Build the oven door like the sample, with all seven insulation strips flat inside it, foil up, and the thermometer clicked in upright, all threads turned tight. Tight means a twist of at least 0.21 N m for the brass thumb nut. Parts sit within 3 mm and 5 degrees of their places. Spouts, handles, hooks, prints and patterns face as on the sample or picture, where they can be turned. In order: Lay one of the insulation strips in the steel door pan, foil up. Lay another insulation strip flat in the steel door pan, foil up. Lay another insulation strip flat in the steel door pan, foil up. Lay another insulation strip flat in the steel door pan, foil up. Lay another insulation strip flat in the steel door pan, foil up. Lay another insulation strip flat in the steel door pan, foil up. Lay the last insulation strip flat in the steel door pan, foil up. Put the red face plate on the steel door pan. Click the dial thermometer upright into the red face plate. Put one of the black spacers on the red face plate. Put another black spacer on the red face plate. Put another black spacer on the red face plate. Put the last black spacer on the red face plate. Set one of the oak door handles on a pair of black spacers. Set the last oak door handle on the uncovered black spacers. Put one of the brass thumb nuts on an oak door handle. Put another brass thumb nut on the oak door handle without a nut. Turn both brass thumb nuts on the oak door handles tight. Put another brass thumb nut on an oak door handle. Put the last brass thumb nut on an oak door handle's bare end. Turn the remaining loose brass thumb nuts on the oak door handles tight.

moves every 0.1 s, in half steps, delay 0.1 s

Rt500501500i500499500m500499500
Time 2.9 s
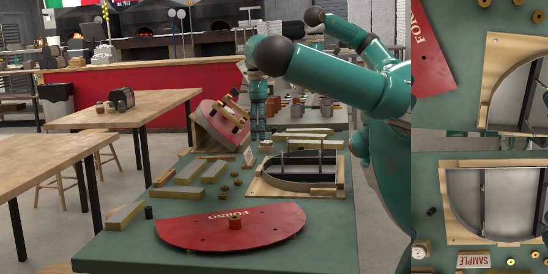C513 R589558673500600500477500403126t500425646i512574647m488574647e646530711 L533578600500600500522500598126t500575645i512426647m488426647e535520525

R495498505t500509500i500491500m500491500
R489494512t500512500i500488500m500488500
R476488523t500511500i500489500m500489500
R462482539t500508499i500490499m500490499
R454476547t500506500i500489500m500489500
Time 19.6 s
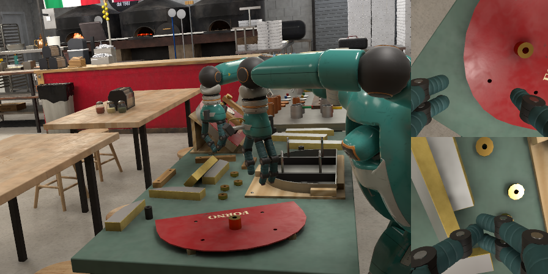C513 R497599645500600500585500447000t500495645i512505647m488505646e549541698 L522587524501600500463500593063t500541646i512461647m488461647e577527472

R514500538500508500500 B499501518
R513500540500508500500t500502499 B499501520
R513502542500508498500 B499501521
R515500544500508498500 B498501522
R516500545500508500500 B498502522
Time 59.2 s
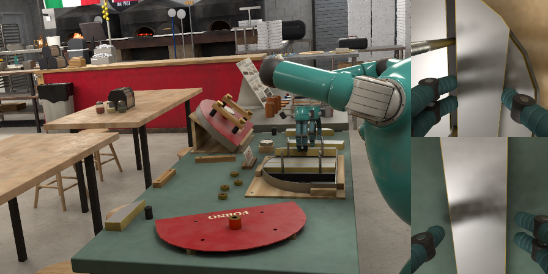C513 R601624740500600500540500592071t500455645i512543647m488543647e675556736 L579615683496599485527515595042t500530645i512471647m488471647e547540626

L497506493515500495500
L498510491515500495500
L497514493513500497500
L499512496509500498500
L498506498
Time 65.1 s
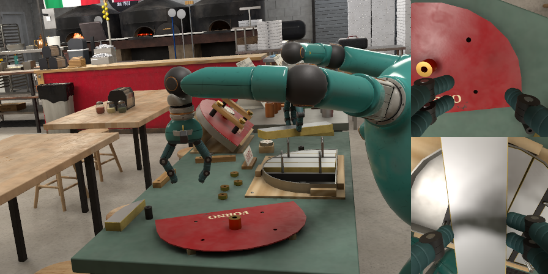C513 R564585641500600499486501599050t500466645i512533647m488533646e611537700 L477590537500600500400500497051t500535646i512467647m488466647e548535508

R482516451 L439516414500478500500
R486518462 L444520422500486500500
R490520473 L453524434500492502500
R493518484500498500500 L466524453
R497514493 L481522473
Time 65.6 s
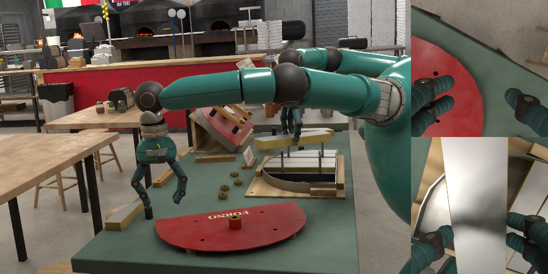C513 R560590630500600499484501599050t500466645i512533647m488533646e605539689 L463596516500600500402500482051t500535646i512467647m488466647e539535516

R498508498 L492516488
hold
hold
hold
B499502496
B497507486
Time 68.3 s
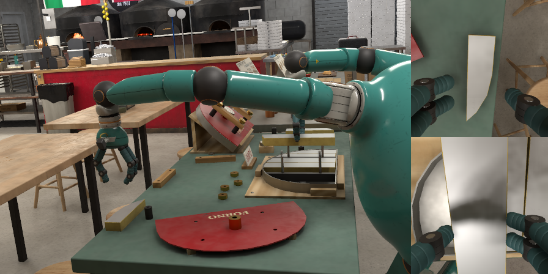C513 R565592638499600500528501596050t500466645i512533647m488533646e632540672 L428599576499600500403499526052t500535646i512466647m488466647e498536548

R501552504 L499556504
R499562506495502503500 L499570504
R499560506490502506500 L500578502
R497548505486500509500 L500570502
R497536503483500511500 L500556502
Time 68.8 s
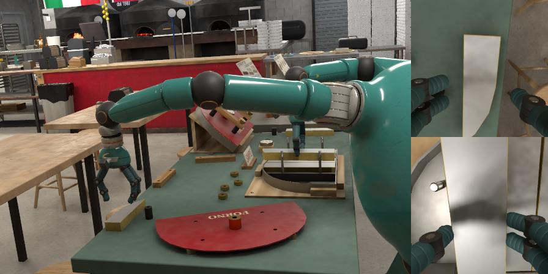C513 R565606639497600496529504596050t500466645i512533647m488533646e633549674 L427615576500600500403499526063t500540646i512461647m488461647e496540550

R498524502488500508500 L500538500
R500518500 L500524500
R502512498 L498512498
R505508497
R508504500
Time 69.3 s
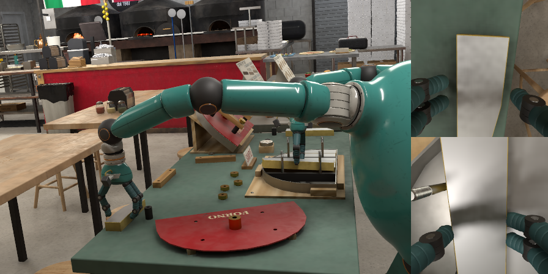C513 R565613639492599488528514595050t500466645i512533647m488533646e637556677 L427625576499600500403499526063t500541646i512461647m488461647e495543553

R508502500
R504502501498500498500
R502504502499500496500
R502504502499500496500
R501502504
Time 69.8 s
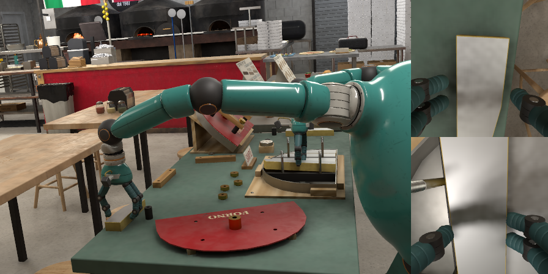C513 R566614639494599488528514595050t500466645i512533647m488533646e637556677 L427625576499600500403499526063t500541646i512461647m488461647e495543553

R501502504498500498500
R501500504500500498500
R500502502504500499500
R498504498509500498500
R497506495513500497500
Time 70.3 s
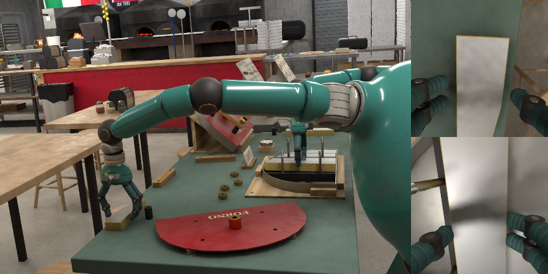C513 R566615640496599489528512595050t500466645i512533647m488533646e636556677 L427625576499600500403499526063t500541646i512461647m488461647e495543553

R497506495513500495500
R497510495513500497500
R497512493511500498500
R499508496506500499500
hold
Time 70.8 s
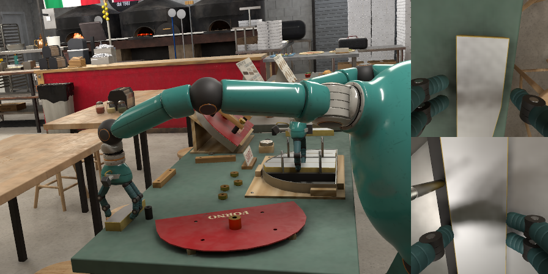C513 R565617639499600499528501596050t500466645i512533647m488533646e632554674 L427625576499600500403499526063t500541646i512461647m488461647e495543553

hold
R500500500
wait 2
Rt500506499i500495499m500495499 Lt500495500i500505500m500505500
Rt500499500i500499500m500499500
Rt500498500i500502500m500502500 Lt500495500i500505500m500505500
Rt500498500i500503500m500503500 Lt500495500i500505500m500505500
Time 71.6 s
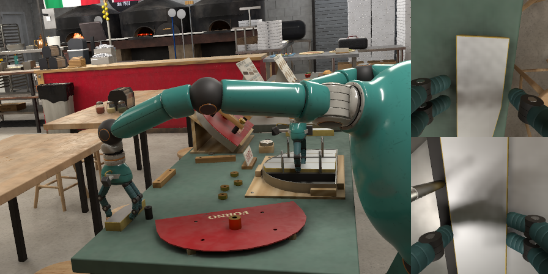C513 R565618639499600500528500596052t500465645i512534647m488534647e632554673 L427625576499600500403499526057t500537646i512464647m488464647e495543553

Rt500497500i500504500m500504500 Lt500495500i500505500m500505500
Lt500494500i500505500m500505500
Lt500494500i500505500m500505500
Lt500499500i500501500m500505500
Lt500496499i500503499m500503499
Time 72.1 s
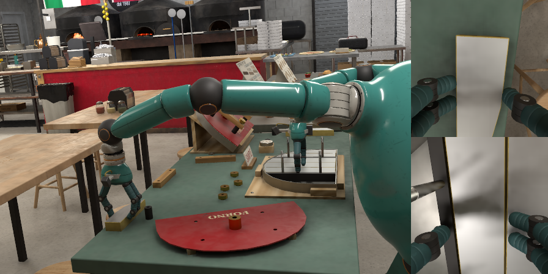C513 R565617639499600500528500596060t500461646i512538647m488538647e632554673 L427625576499600500403499526045t500532646i512470647m488470647e495543553

Lt500491497i500506498m500506498
Lt500486496i500509498m500508498
Li500509498m500509498
R500494500 L500496500i500510498m500510498
R502486500 L500490500
R509470504 L502480502
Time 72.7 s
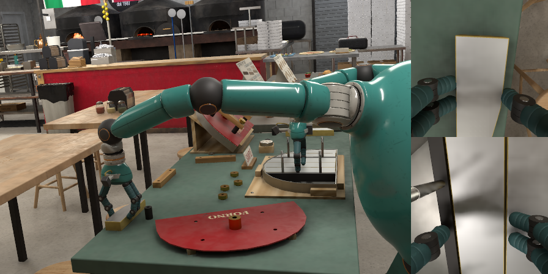C513 R565616639499600500528500596060t500461646i512538647m488538647e632554674 L427624576499600500403499526043t500530645i512470646m488470646e496543552

R520454511 L505468503
R540448523500508500500 L515456507
R564452535500520498500 L530450513
R578460544500534498500 L547450521500496500500
R586468546498550500500 L560454526500492500500
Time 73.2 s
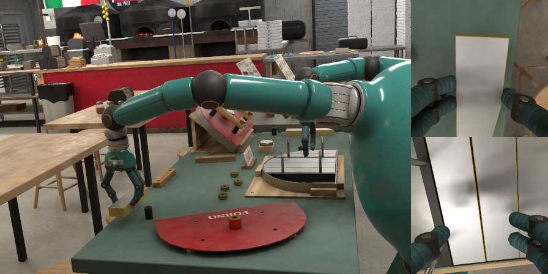C513 R578604646499600501542499591060t500461646i512538647m488538647e644546681 L433613579499600500403499525043t500530645i512470646m488470646e498537544

R589476549498566500500 L569460530500490500500
R591482549498576500500 L573466533500488500500
R591486549498582500500 L574472533500486498500
R591488551498586498500 L576476534500484498500e514502466
R591490551500586498500 L576478534500484500500
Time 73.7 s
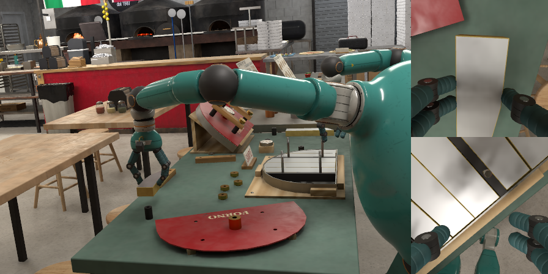C513 R601599658499600500587501549060t500461646i512538647m488538647e666544689 L451604587499600500401499515043t500530645i512470646m488470646e503534534

R593492550500584498500e608482502 L576480534500486500500
R593492552500584500500e610482492 L577484532498486498500
R593494552498586500500e608486484 L578486534500484498500
R591494551498586500500e608484475 L578486536500484498500
R591498549498584498500 L578488534500486498500
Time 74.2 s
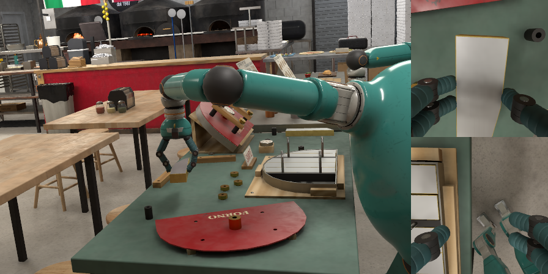C513 R628597674499600500593501463060t500461646i512538647m488538647e702539687 L474599597499600500400499499043t500530645i512470646m488470646e505534528

R591496551500584498500 L578488536500486498500
R593498552500586498500 L578490534500484498500
R593498552500586500500 L578490534500484500500
R592498554500584500500 L578490534500486500500
R590500553500584500500 L578492536500486498500
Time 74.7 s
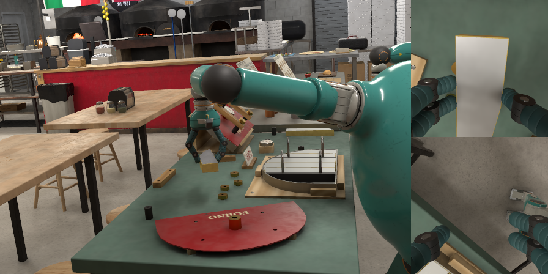C513 R652596687499600500545500411060t500461646i512538647m488538647e723537678 L494597606499600500401499487043t500530645i512470646m488470646e504534531

R591500551500584498500 L576492536500484498500
R593500552500584498500 L578492536500484498500
R593500552500584500500 L578492534500486498500
R592502554500586500500 L578494534500486498500
R592502554500586498500 L578494534500484500500
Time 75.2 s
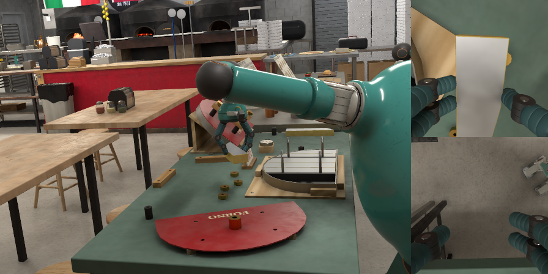C513 R677596701499600500467500405060t500461646i512538647m488538647e740535664 L515594616500600499404500473043t500530645i512470646m488470646e501532540

R590502553500582498500 L578494536500484500500
R591502551500576498500 L578494536500486498500e495484569
R589502551500566498500 L574494533500490498500
R585502550502552500500 L571492532502492498500
R578502544502536500500 L560496526
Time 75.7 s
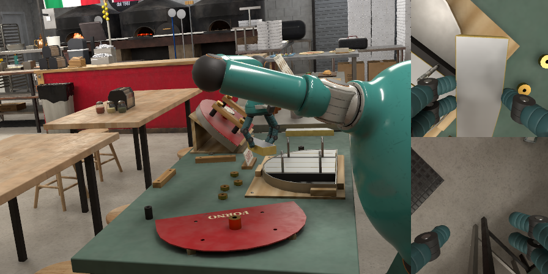C513 R704597716500600500412500453060t500461646i512538647m488538647e747535655 L538593626500600499408500461043t500530645i512470646m488470646e498529562

R569500538500520498500 L547496521500498500500
R553500530500508498500 L533498516
R532502520 L522498511
R518502510 L511500505500500498500
L504500501
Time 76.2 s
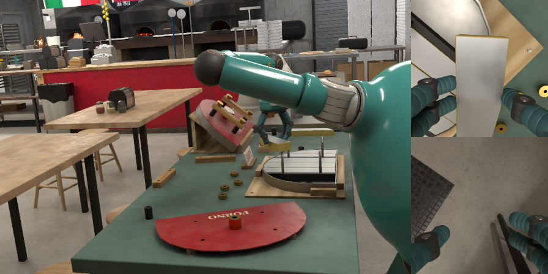C513 R717597723500600500408500461060t500461646i512538647m488538647e747535655 L546592630500600499408499460043t500530645i512470646m488470646e499527571

hold
hold
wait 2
B501498503
B501494509
B502490515
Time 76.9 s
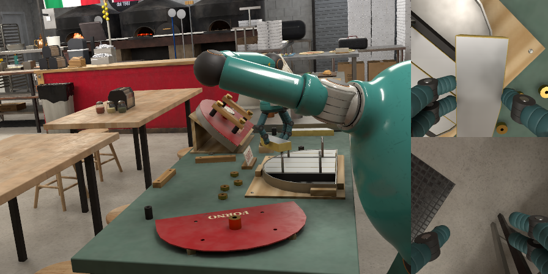C513 R716597724501600500408501461060t500461646i512538647m488538647e747535656 L546592629501600499409500459043t500530645i512470646m488470646e499527571

B503486521
B504483527
B504480533
B505476538
B506473543
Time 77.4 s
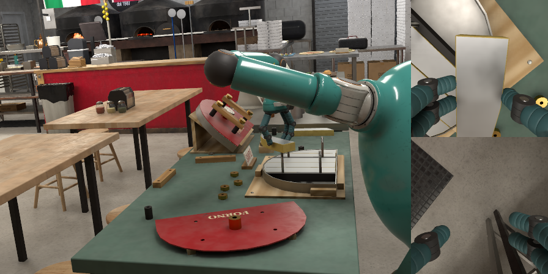C513 R707597739501600500413501450060t500461646i512538647m488538647e745535675 L548592625501600500414500449043t500530645i512470646m488470646e509528561

B507471547
B508468551
B509466554
B509465556
B509463558
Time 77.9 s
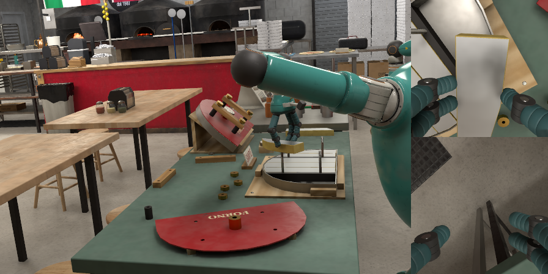C513 R689597759500600500423501436060t500461646i512538647m488538647e738535699 L553592619501600500424500435043t500530645i512470646m488470646e523528551

B509462560
B510462561
B510462561
B509463559
B509464558
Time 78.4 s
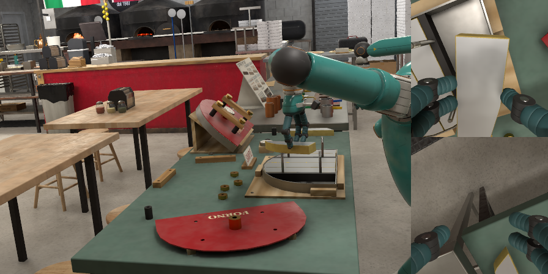C513 R658597782500600500441500419060t500461646i512538647m488538647e719535739 L561592613501600500442500418043t500530645i512470646m488470646e551528538

B509465557
B509466555
B508468551
B507470547
B506473543
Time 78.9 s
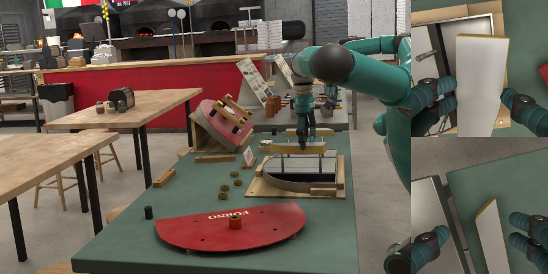C513 R631597793500600500457500410060t500461646i512538647m488538647e701535760 L567592609501600500458500409043t500530645i512470646m488470646e569527534

B505476539
B505479534
B504482528
B503486522
B502490516
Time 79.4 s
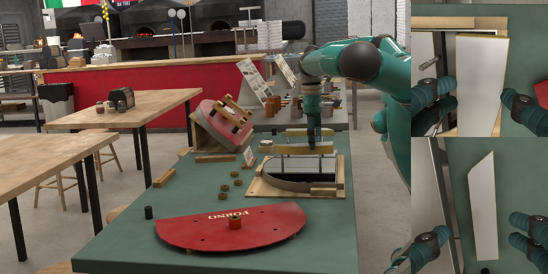C513 R612597798500600500469500405060t500461646i512538647m488538647e684535775 L572592608501600500471500404043t500530645i512470646m488470646e585527533

B501494510
hold
hold
hold
hold
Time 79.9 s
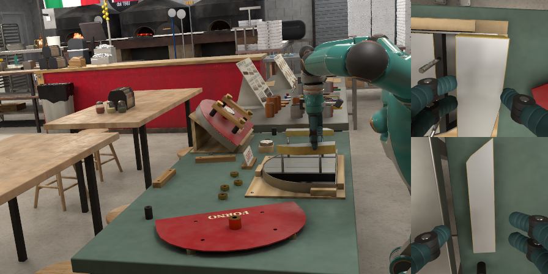C513 R608597798500600501472501404060t500461646i512538647m488538647e680535778 L573592607501600500473500404043t500530645i512470646m488470646e588527533

hold
R500510500t500499500i500502500m500502500 L498504500501500504500
R498520500 L496512499503500507500
R494538499i500501500 L494530499503498507500
R492556500t500499500 L494550499503498507500
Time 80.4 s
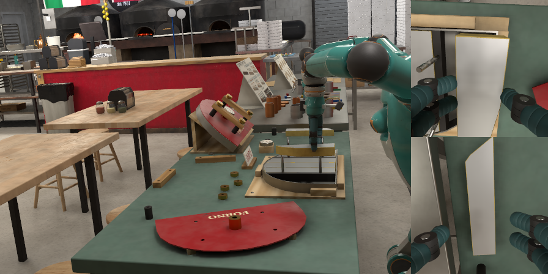C513 R608600798500600501472501404062t500460646i512539647m488539647e680535778 L572594607498600501473500404043t500530645i512470646m488470646e589528533

R492572500 L498562502
R492578500 L499564504501500504500
R494572499 L499558506503500507500
R498558500 L499548506503500507500
R500538500 L499534504
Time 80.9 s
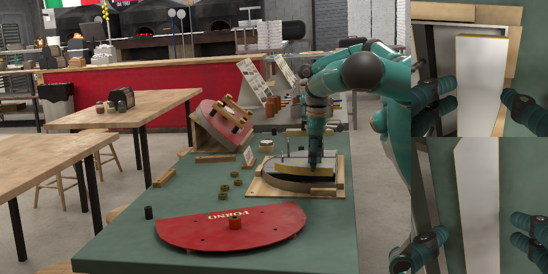C513 R606619798500600501472501404062t500460646i512539647m488539647e675540780 L571610608493600503474501403043t500530645i512470646m488470646e586533533

R500524500 L502522502
R500512500 L502512500
L504508499
L507504497
L507502495
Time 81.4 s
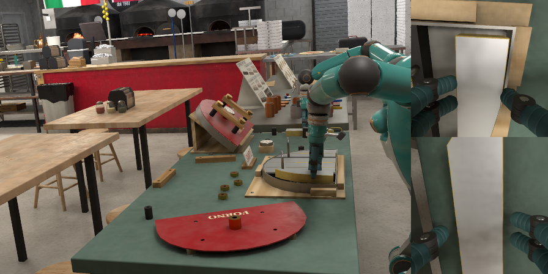C513 R606623798500600501472501404062t500460646i512539647m488539647e674541780 L572615608492600503474500404043t500530645i512470646m488470646e584536534

L505502497498500498500
L500504498499500496500
L496506499499500494500
L496510499499500496500e497494505
L497512497e497498505
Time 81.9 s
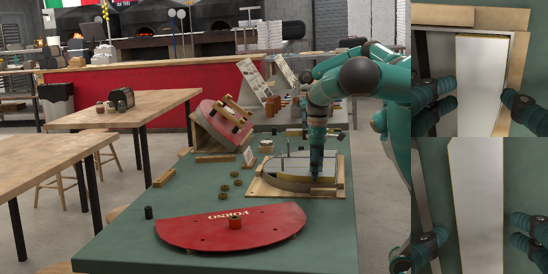C513 R606623798500600501472501404062t500460646i512539647m488539647e674542780 L573617607495600502474501404043t500530645i512470646m488470646e584536535

L497508497
L497506495
hold
hold
L500500500
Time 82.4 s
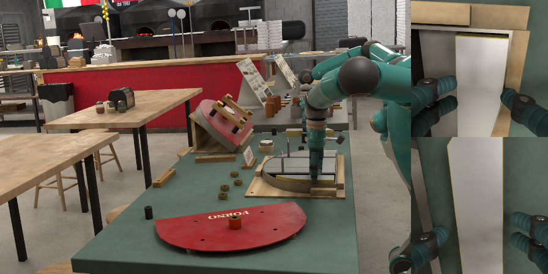C513 R606623798500600501472501404062t500460646i512539647m488539647e674541780 L572618606495600502474500404043t500530645i512470646m488470646e584536534

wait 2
Rt500505500i500495500m500495500 Lt500494499i500505499m500505499
Lt500501500i500501500m500501500
Rt500505500i500495500m500495500 Lt500502500i500498500m500498500
Rt500505500i500495500m500495500 Lt500502500i500497500m500497500
Rt500505500i500495500m500495500 Lt500502500i500496500m500496500
Rt500505500i500495500m500495500 Lt500502500i500498500
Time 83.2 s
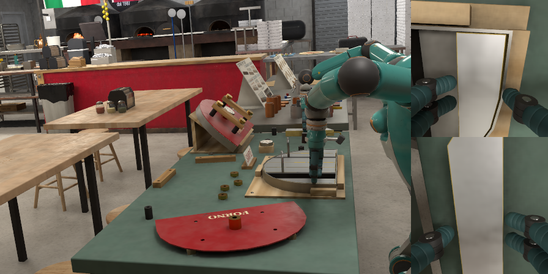C513 R606623798500600501472501404048t500467646i512532647m488532647e674541780 L572618606495600502474500404048t500533646i512468646m488468647e584536534

Rt500505500i500495500m500495500 Lt500502500
Rt500505500i500495500m500495500 Li500499500
Rt500503499i500498499m500498499 Lt500501500
Rt500507498i500495499m500495499
Rt500512497i500492498m500492498
Rt500513497i500491498m500491498
R500496500i500490498m500490498 L500498500
R500486500i500489498 L500494500500498500500
R497470493 L500486498
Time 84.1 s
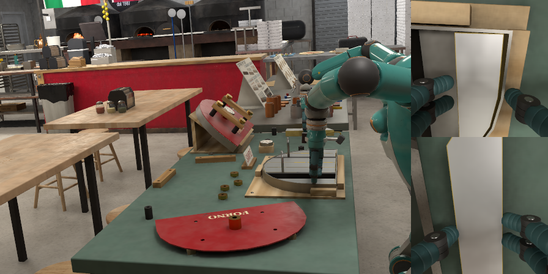C513 R606623799500600501472501404042t500471645i512529647m488530646e675541780 L572618606495600502474500403052t500535645i512466646m488466647e584536534

R496454481 L498478498502496498500
R491444459500494500500 L492472492502494498500
R484442437500488500500 L482468481502494498500
R480448417500478500500 L470468469504494501500
R478454407498468500500 L460470460504492501500
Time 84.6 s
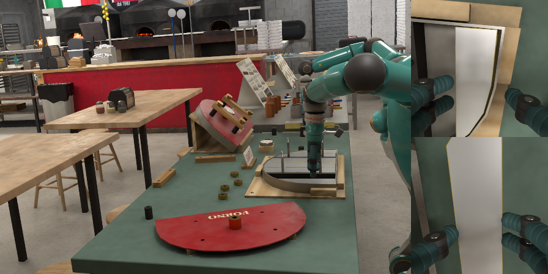C513 R604611790500600501476501403042t500471645i512529647m488529646e676538779 L570612604496600503478502403052t500535645i512466646m488466647e588534531

R477460402498456500500 L455474455504490499500
R477468402498446498500 L451478454504490499500
R477472401500440498500e462496497 L449482452502490498500
R476474398500438500500e455500498 L449486452502490498500
R476474396498438500500e449502497 L449486452504490499500
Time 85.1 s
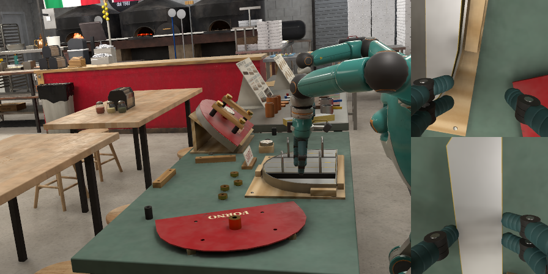C513 R598601764501600501519501402042t500471645i512529647m488529646e670537779 L558605593496600507486506401052t500535645i512466646m488466647e597534524

R476478398498438500500 L449486452504490499500
R474480398498438500500 L449490452504492499500
R474478398498438500500 L448488449504492499500
R476480396498438500500 L450490450504490499500
R476484396500438500500 L449490452504490499500
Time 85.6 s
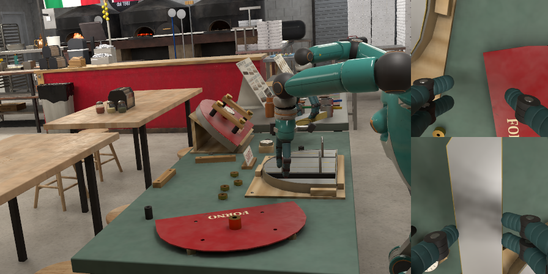C513 R590594733500600500574500433042t500471645i512529647m488529646e648539775 L542601578497599512496511401052t500535645i512466646m488466647e601534521

R476484398500438500500 L449492452502490498500
R474484398498438500500e414496456 L449492452502490498500
R474486398498438500500 L450492450504490499500
R476488396500438500500 L450492450504490499500e488498509
R476488396500438500500 L448494451504490499500
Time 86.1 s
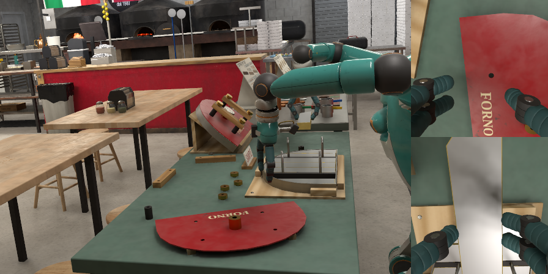C513 R584591704501600500599499486042t500471645i512529647m488529646e624539762 L529599564497599515506515401052t500535645i512466646m488466647e598535523

R474488396498438500500 L448492451504490499500
R474488396498438500500 L450494450502490498500
R474490396498438502500 L449494452502492498500
R474492398500440502500 L452496456502494500500
R474492396500438500500 L458496460502496500500
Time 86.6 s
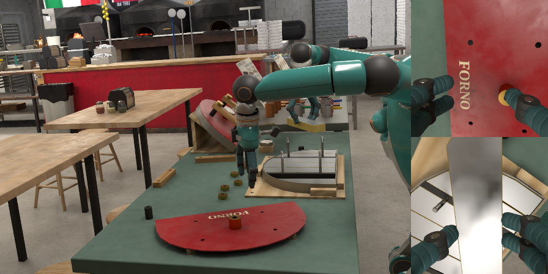C513 R578588678501600500592499538042t500471645i512529647m488529646e608540745 L516597552497598518513519403052t500535645i512466646m488466647e592536527

R474492396500438500500 L465496465
R474494396498438502500 L472496471500498500500
R474496396498440502500 L480496481
R474498396498444502500 L486498489
R476502398500452502500 L494500492
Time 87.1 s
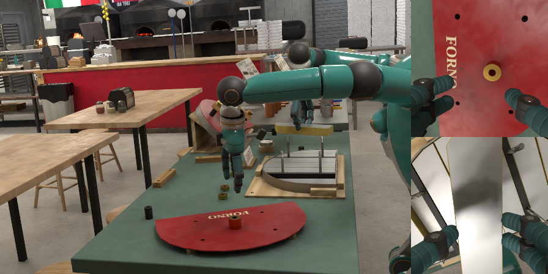C513 R571586650501600500556500583042t500471645i512529647m488529646e596540718 L507596544497598520516520403052t500535645i512466646m488466647e584539533

R475506402500464502500
R479510413500476502500 L500500500
R481516428500488502500
R487518448
R494518472498498500500
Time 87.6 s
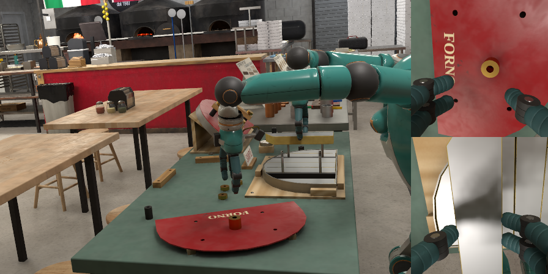C513 R565589624501600500529499596042t500471645i512529647m488529646e595541689 L506596543497598519516519403052t500535645i512466646m488466647e584539534

R496514489
hold
R500500500500500502500
hold
hold
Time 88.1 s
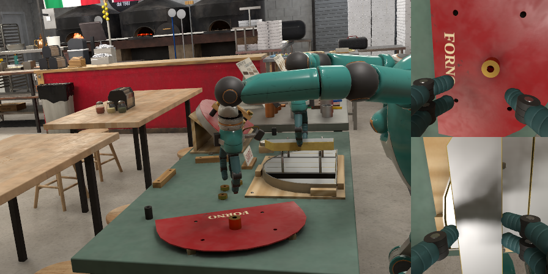C513 R564591621501600499528500596042t500471645i512529647m488529646e595542688 L506596543497598519516519403052t500535645i512466646m488466647e584539534

R500508500 L500508500t500498500i500501500m500501500
R500520500 L500520498t500494499i500504499m500504499
R502538500500502500500 L498540498t500498500i500501500m500501500
R502552498502502502500 L498556500t500494499i500505500m500505500
R500562498508500502500 L500570502t500501501i500501501m500501501
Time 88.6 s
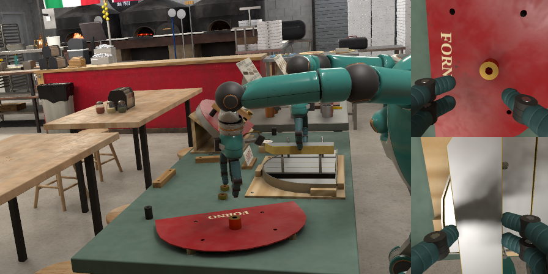C513 R564596621500600500529500596042t500471645i512529647m488529646e594545689 L506601543497598519516519403046t500531645i512468646m488468646e583540534

R498560498515500499500 L500578500m500501500
R497548497521500499500 L500572498
R497534497523500499500 L500558498t500501500
R498524498515500499500 L500538500
R500518500 L500524500e497500505
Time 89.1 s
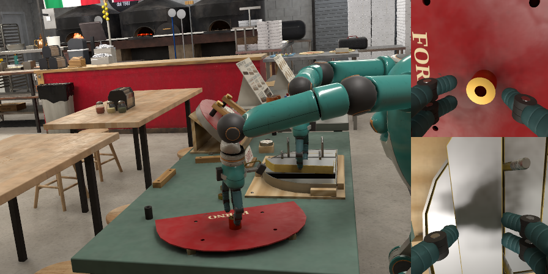C513 R564610621501599514529487595042t500471645i512529647m488529646e596550680 L506619543497598519516519403045t500532646i512469647m488469646e582547533

R502512500 L500510502e495496505
R504508499 Le498500502
R507504497 L500500500
R507502495
R505504497500500498500
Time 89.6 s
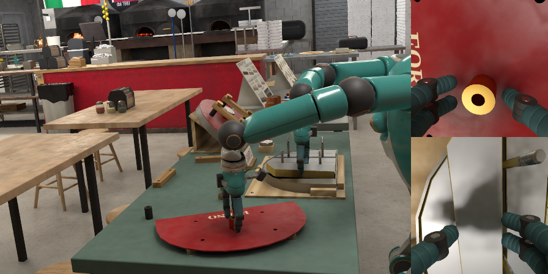C513 R565613620501599516529484594042t500471645i512529647m488529646e596552678 L506622543497598519516519403046t500532646i512469647m488469646e581548534

R500504498499500496500
R498504498499500496500
R497502495
R497500495500500498500
R497500495498500500500
